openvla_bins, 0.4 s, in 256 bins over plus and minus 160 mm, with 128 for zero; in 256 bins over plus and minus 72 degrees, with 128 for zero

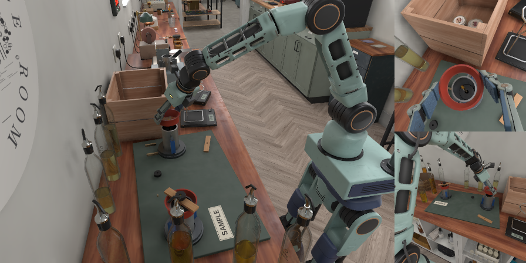R -109 -63 1022, -39 46 80, 70 -42 58, 85. Base. Camera 691, -3 -83 -56

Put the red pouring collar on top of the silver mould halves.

129 150 143 128 128 128 139 128 128 128
